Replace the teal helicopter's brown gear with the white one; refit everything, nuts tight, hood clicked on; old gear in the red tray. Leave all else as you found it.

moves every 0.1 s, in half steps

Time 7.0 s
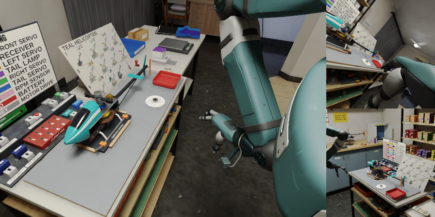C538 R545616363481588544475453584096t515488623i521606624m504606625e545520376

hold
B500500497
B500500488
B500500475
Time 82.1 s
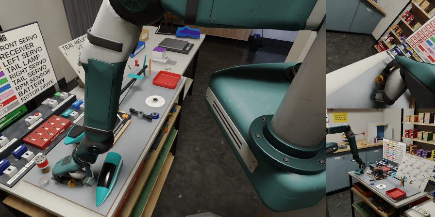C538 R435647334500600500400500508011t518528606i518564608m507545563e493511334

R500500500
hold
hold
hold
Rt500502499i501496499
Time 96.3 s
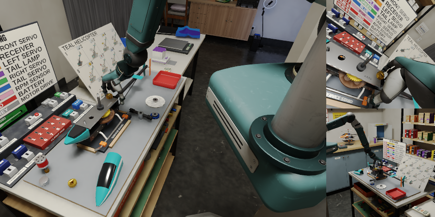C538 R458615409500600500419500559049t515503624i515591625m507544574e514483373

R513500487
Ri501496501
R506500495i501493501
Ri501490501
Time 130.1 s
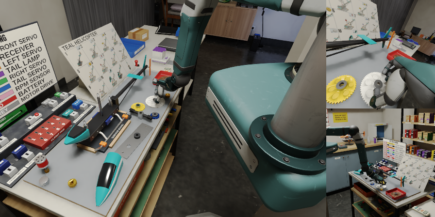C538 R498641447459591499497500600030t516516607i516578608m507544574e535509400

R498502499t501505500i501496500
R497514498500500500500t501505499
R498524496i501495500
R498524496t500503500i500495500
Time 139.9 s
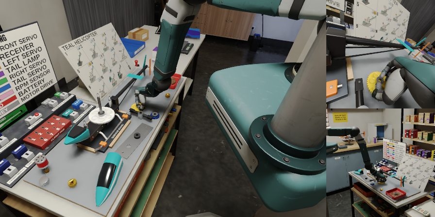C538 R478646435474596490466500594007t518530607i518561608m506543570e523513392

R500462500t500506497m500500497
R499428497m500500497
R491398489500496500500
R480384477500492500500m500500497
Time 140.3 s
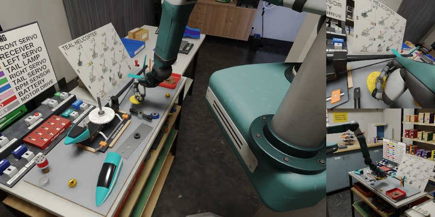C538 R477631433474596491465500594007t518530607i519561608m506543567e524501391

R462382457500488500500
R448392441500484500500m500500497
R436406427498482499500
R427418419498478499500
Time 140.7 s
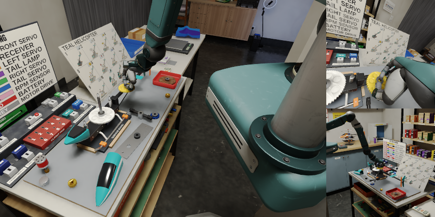C538 R467609421475596488455500589007t518530607i519561609m506543564e522481381

R420430412498476499500m500501499
R419438409500476500500
R424452412499478502500
R435468422499482502500
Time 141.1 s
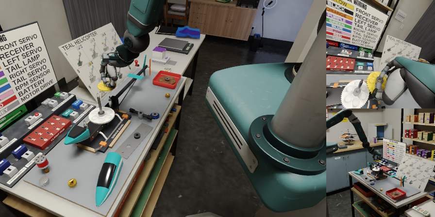C538 R452598404478596484441499581007t518530607i519561609m506544563e519471368

R452494443498486499500
R469514464498492499500
R485516483
hold
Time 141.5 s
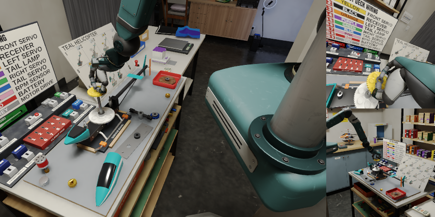C538 R447599397479596482437500578007t518530607i519561609m506544563e515473364

hold
hold
R498500499
hold
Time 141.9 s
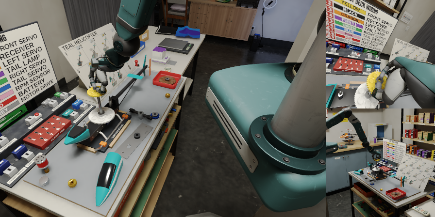C538 R446599397479596482437500578007t518530607i519561609m506544563e515473364

R500502500
R503506499
R503514499
R503522499
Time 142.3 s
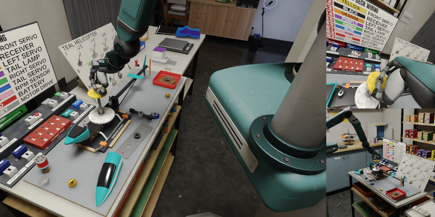C538 R447601397479596482437500578007t518530607i519561609m506544563e515474365

R500524500
R500524500
R500532500
R502544501502500501500
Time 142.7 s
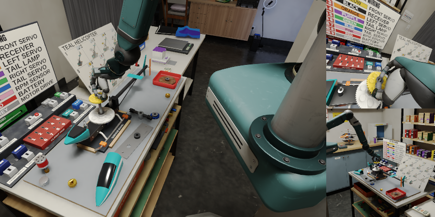C538 R447608397479596482437500578007t518530607i519561609m506544563e513478366

R500550500
R500552500
R500552500500500500500
R502554501
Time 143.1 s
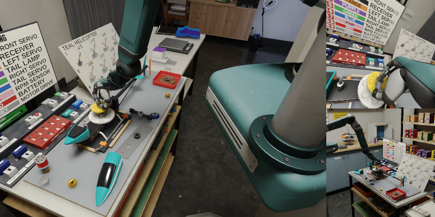C538 R447619397479596483437500578007t518530607i519561609m506544563e509487368

R502544501
R502528501
R500512500
R500504500
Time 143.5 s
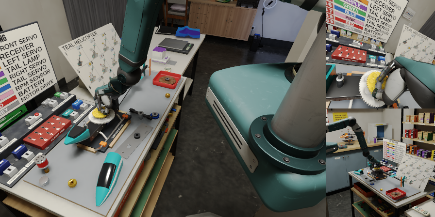C538 R447624397478596483437500578007t518530607i519561608m506544563e508493369

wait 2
Rt500502499i501495498
R500498500t499500500i500499500
R500484500t500498500i500502500
R500466500t500495500i500504500
R500442500t499490499i499512499m500499503
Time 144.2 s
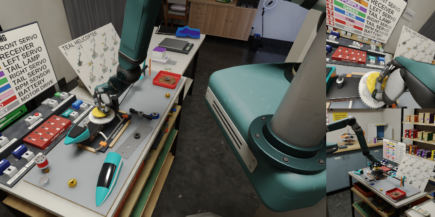C538 R446621397478596483437500578011t518528607i519563609m506544563e508490368

R503426499t497487501i497516499m500500506
R500420500t498491500i498511499m500499507
R504428498m500500506
R520452492m500500505
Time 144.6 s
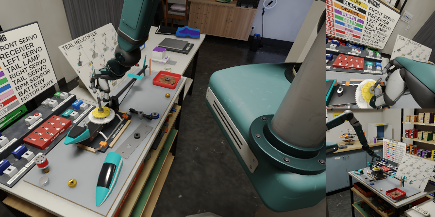C538 R447605397478596483437500578029t516516607i517578608m506543570e513477366

R543482486500502500500i499500500
R569518477500504500500m500500502
R587546472
R595570468499504497500
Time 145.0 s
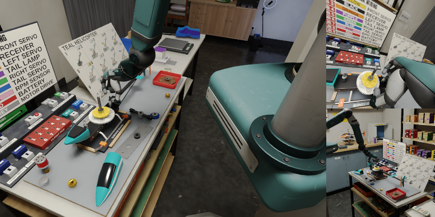C538 R460607393478596484439499579030t516516607i516578608m506543574e515474366

R593582469499504497500
R583592474500506500500
R570598480
R550596483500504500500
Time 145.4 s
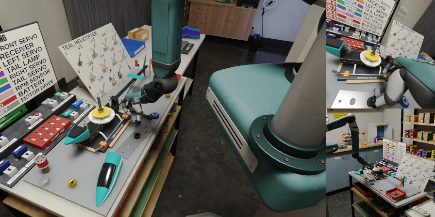C538 R477626387478596484441500581030t516516607i516578608m506543574e512488372

R533586491
R518570495
R509554497
R503528499
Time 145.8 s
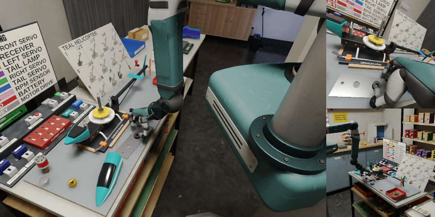C538 R481641386478596485442500582030t516516607i516578608m506543574e509503375

R502510501
hold
hold
R500512500t501504500i501495500
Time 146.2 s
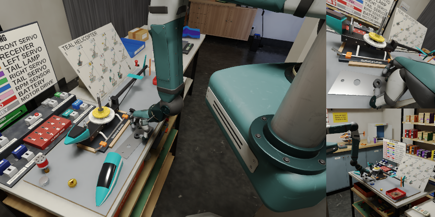C538 R481642386478596485442500582030t516516607i516578608m506543574e509505375

R500524500t501505500
R500524500i501495500
R502518501t500504500i500495500
R502510501i500495500
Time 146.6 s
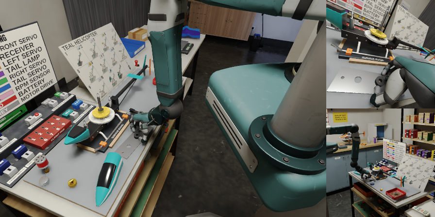C538 R481646386478596485442500582021t516521607i517571608m506543574e508509376

Ri500495500
Rt501501499i501495500
Rt501503499i501495500
Rt501504500i501495500
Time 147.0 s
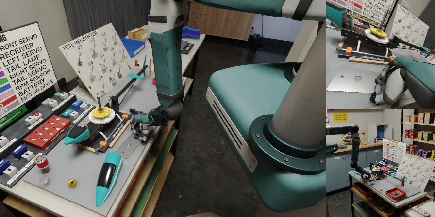C538 R482647386478596485442500582015t517524606i518565608m506543574e508509376

Rt500504500i500495500
Rt500504500i499500500
Rt500499500i500499499
Rt501506498i502492496m500500499
Rt501513494i503485492m500500497
Rt502519491i504482489
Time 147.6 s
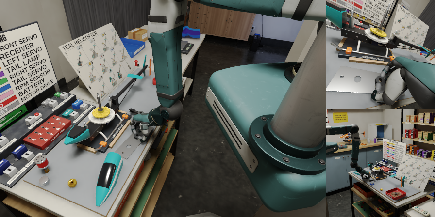C538 R482647386478596485442500582010t518528607i518562608m506543573e508509376

Rm500500497
Rt502520490i504480488m500500497
Rm500500497
R500496500m500500497
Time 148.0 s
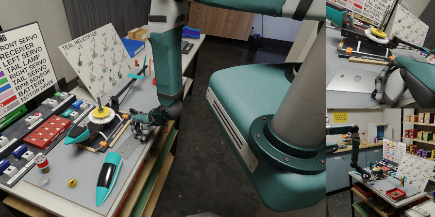C538 R482647386478596485442500582010t518528607i519563608m506543569e508509376

R500470500
R500436500m500500497
R499404502
R493386503m500500497
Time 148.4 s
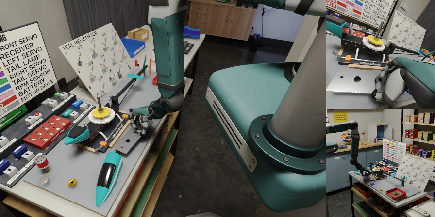C538 R481636386478596485442500582009t518529607i519563609m506544565e510498375

R474380506
R455386513498496499500
R433398520m500502499
R421408524500494500500
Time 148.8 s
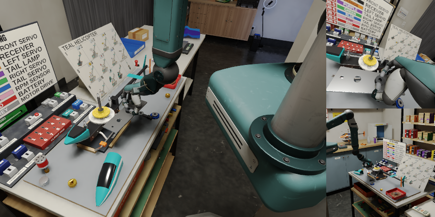C538 R473612389478596484441500581010t518529607i519563609m506544563e516476369

R409420527500494500500
R405432530500494500500
R409450527500494500500
R422468522
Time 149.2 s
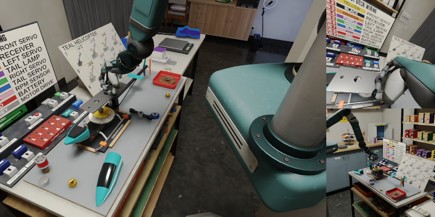C538 R455598395479596483437500578010t518529607i519563609m506545563e518469364

R445494516
R469512510
R487514505
hold
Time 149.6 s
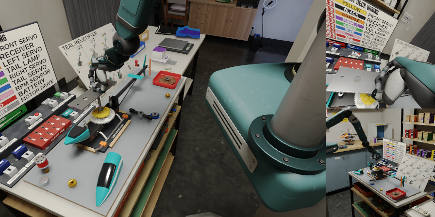C538 R446599397479596483437500577010t518529607i519563609m506545563e515472364

R500500500502500501500
hold
hold
R503502499500500500500
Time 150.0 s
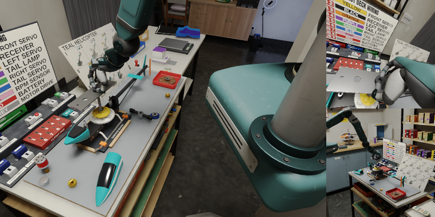C538 R446599397479596483436500577010t518529607i519563609m506545563e515473364

R503508499
R503516499
R503522499
R500528500502496497500
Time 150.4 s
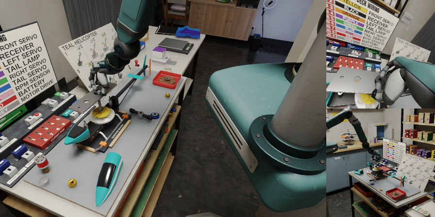C538 R447602397479596483436500577010t518529607i519563609m506545563e514475365

R500530500504492493500
R500530500507488493500
R500530500506488495500
R500528500
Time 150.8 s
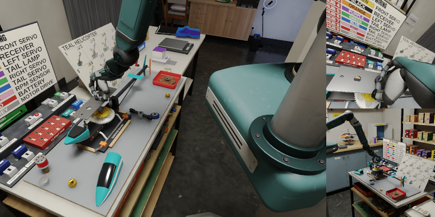C538 R447609397485598486431500572010t518529607i519563609m506545563e512480366

R502524501501498498500
R503516499
hold
hold
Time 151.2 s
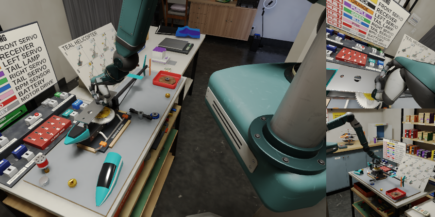C538 R447613397485598486430500572010t518529607i519563609m506545563e511483367

hold
R500500500
R500502500
R500506500500498500500
